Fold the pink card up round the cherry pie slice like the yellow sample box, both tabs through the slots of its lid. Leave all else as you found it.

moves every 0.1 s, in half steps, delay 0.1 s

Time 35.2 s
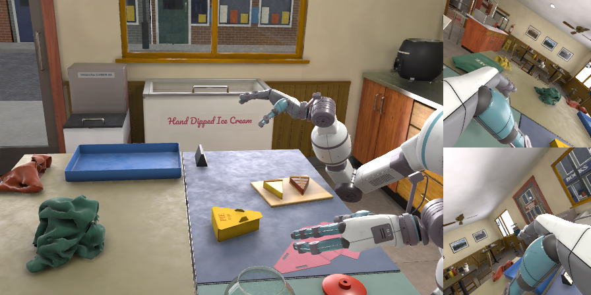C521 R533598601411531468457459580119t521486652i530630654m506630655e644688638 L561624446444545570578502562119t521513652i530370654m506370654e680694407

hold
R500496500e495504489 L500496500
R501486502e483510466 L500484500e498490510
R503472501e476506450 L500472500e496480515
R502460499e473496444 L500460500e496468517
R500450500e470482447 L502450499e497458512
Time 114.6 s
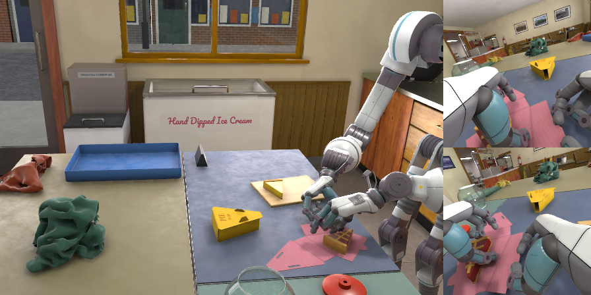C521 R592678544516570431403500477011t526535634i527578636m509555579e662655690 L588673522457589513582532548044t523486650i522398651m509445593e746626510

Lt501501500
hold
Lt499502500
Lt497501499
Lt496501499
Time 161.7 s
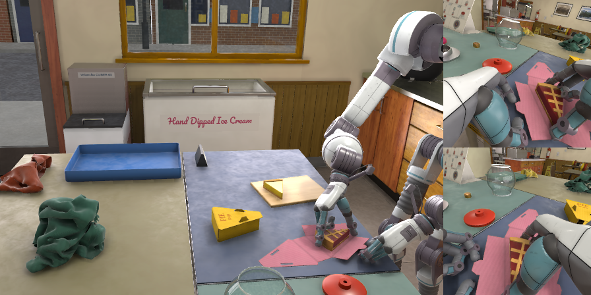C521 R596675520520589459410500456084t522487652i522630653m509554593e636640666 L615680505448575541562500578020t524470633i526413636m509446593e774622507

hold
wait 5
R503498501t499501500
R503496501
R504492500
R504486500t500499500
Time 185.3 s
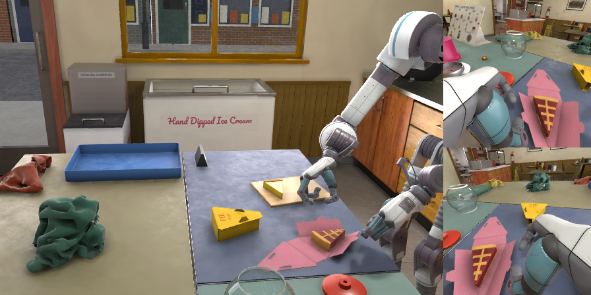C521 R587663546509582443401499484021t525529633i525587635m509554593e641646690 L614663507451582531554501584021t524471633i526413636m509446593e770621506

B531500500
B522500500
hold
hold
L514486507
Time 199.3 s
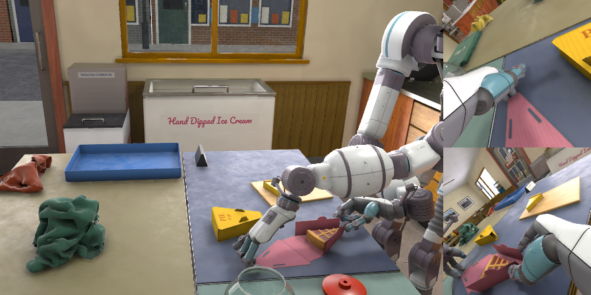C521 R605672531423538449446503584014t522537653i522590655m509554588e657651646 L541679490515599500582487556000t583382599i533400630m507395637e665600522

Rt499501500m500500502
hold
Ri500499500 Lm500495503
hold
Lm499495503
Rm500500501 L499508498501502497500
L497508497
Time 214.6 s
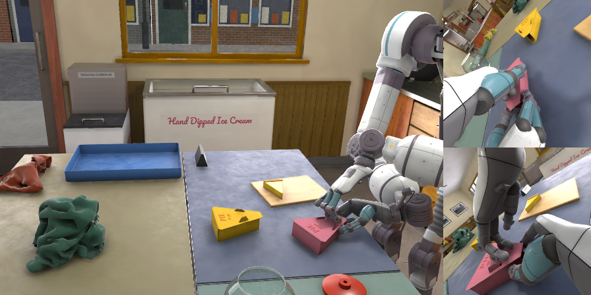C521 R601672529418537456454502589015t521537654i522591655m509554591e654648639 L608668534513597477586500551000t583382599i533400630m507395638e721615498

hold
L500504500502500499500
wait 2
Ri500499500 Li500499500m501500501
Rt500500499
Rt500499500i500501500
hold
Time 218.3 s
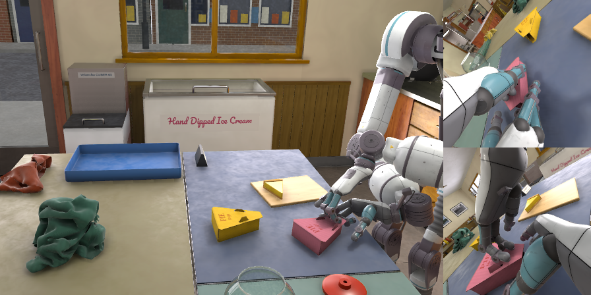C521 R601672530418537456453502588085t522486652i521630653m509554593e654648640 L608668534513597478586501551000t583382599i533399630m507395638e721615498

R528486529500498500500e499510533 L505470487m499500500
R538484538e533526545 L509460485m500501499
R543480542500498500500e560534548 L513448479m500502499
R545482543500498500500e576538548 L516444478
R543478544e580532548 L513436475
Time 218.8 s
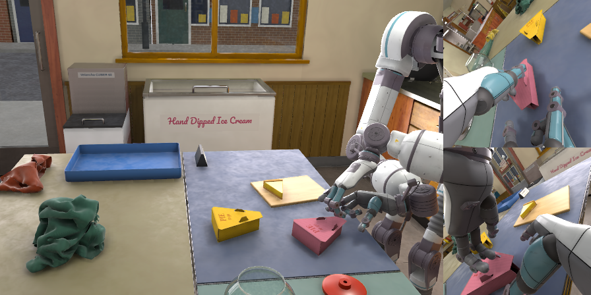C521 R609668538419538455452503588085t522486652i521630653m509554593e659653649 L610660531513597478586500551000t583382599i533399630m507394638e723611494

R543484544501498502500e584530546 L515440474
R539484540e577524541 L512442477
R534486533499498503500e567518534 L511452480
R523488523e543508523 L507466486
R514494516e519504513 L505480491
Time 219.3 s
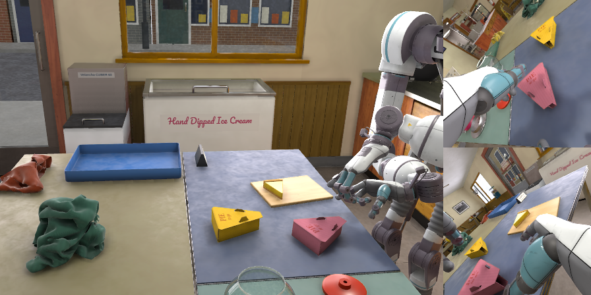C521 R619663549421538453450503586085t522486652i521630653m509554593e678660661 L613644525513597478586500551000t583382599i533399630m507395638e726604489

Re505502507 L500492496
R503502501 L499500498
hold
hold
hold
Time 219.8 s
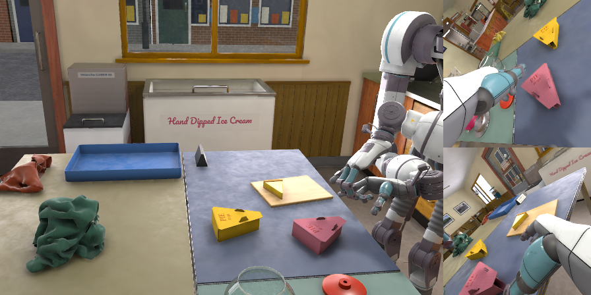C521 R621662551420537453450503586085t522486652i521630653m509554593e681660663 L614641523513597478586500551000t583382599i533399630m507395638e727602488

hold
hold
hold
hold
hold
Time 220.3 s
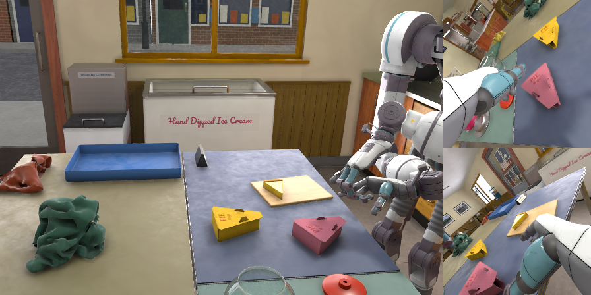C521 R621662551420537453450503586085t522486652i521630653m509554593e681660663 L614641523513597478586500551000t583382599i533399630m507395638e727602488

hold
hold
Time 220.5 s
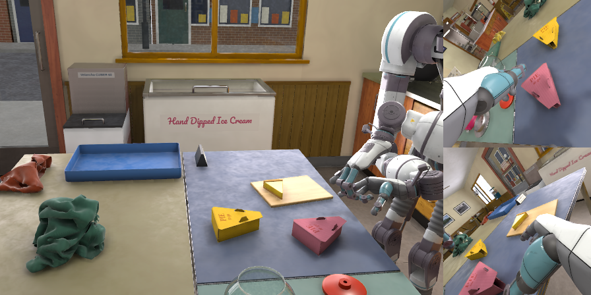C521 R621662551420537453450503586085t522486652i521630653m509554593e681660663 L614641523513597478586500551000t583382599i533399630m507395638e727602488

hold
hold
hold
hold
hold
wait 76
done
